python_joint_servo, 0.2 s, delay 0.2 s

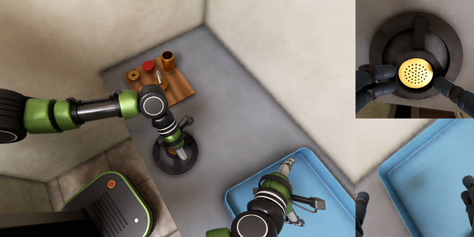R joints 24 8 90 44 -48 85, 655 -432 972, 57 -36 -74, -69 -69 -21, 126, tips 0 -75 146, 12 74 147, -12 74 147. L joints -30 22 65 38 -73 106, 519 -108 861, 0 0 -100, -12 -99 0, 46, tips 0 32 129, 12 -31 131, -12 -31 131. Torso joints 734. Base. Camera 428 -285 1522, 24 34 -91, 75 -66 -5
right.servo_j([0.425, 0.140, 1.578, 0.772, -0.842, 1.475])
right.gripper.move(0.126)
right.move_thumb(0.000, -0.075, 0.146)
right.move_index(0.012, 0.074, 0.147)
right.move_middle(-0.012, 0.074, 0.147)
left.servo_j([-0.525, 0.383, 1.132, 0.664, -1.268, 1.855])
left.gripper.move(0.046)
left.move_thumb(0.000, 0.032, 0.129)
left.move_index(0.012, -0.031, 0.131)
left.move_middle(-0.012, -0.031, 0.131)
torso.move(0.734)
base.move(0.000, 0.000, 0.000)

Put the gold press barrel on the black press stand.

left.servo_j([-0.526, 0.378, 1.172, 0.658, -1.296, 1.878])
left.gripper.move(0.048)
left.move_thumb(0.000, 0.033, 0.129)
left.move_index(0.012, -0.032, 0.131)
left.move_middle(-0.012, -0.032, 0.131)
